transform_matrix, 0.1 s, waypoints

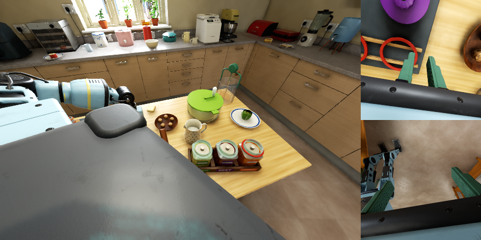R 285 -460 351, -23 0 -97, 0 -100 0, 110. L 277 553 91, 0 0 -100, 87 -49 0, 24. Base. Head 42 46. Camera 104 54 620, 52 46 -72, 67 -74 0
right matrix: 0.974 0.001 -0.228 0.285 0.001 -1.000 -0.001 -0.460 -0.228 0.001 -0.974 0.351; gripper: 0.110
left matrix: 0.491 0.871 0.001 0.277 0.871 -0.491 -0.005 0.553 -0.003 0.003 -1.000 0.091; gripper: 0.024
base: 0.000 0.000 0.000
head: 0.732 0.804

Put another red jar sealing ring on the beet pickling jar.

right matrix: 0.977 0.002 -0.212 0.285 0.001 -1.000 -0.001 -0.460 -0.212 0.001 -0.977 0.352
left matrix: 0.479 0.878 -0.003 0.229 0.878 -0.479 -0.004 0.562 -0.005 -0.001 -1.000 0.075
head: 0.715 0.804
